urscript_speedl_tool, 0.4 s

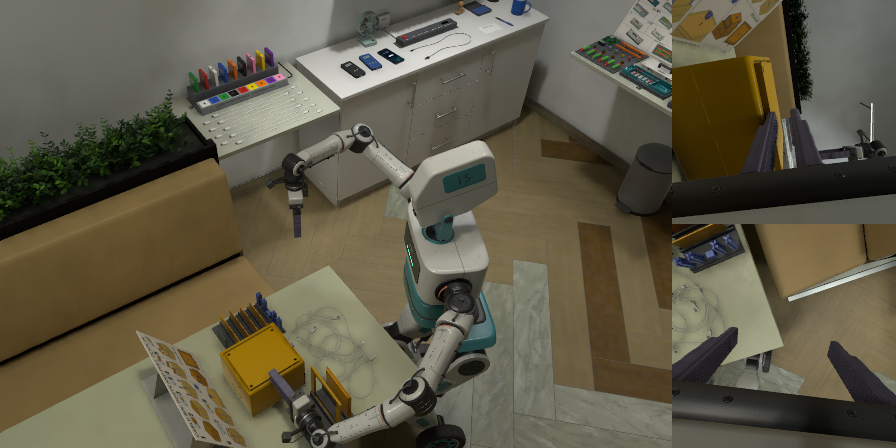R -114 1619 1563, 0 100 0, -13 0 99, 128. L -160 1728 1003, -60 3 80, -2 -100 3, 20. Base. Camera 1906, 1 72 69, 100 -2 0

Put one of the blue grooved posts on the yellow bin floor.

speedl(in_tool([0.000, 0.000, 0.000, 0.00, 0.00, 0.00]), a=5) # right
rq_move(0) # right
speedl(in_tool([0.001, 0.000, 0.010, 0.00, 0.00, 0.00]), a=5) # left
rq_move(216) # left
set_base([0.000, 0.000, 0.000])
